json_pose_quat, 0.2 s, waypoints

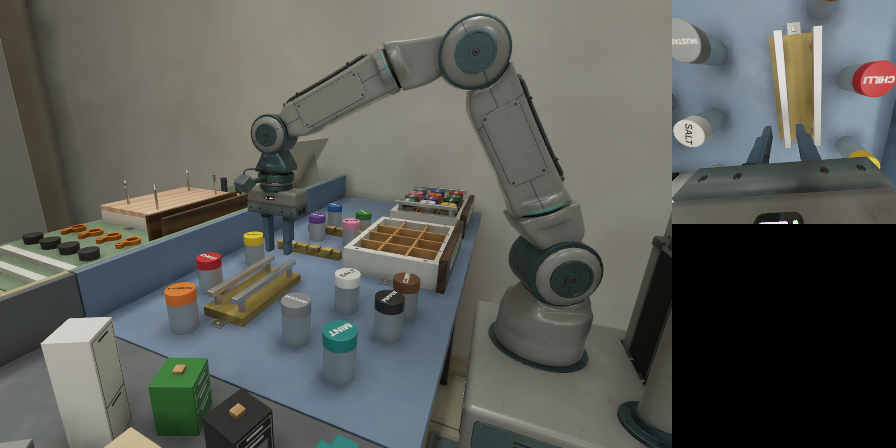R 556 109 103, 0 1 -100, 100 -2 0, 33. Base. Camera 181 673 363, 38 -87 -30, -91 -41 2
{"arm": {"position": [0.556, 0.109, 0.103], "rotation": [0.002, -0.714, -0.700, -0.001], "gripper": 0.033}, "base": [0.000, 0.000, 0.000]}

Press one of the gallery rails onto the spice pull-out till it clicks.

{"arm": {"position": [0.560, 0.122, 0.089]}}
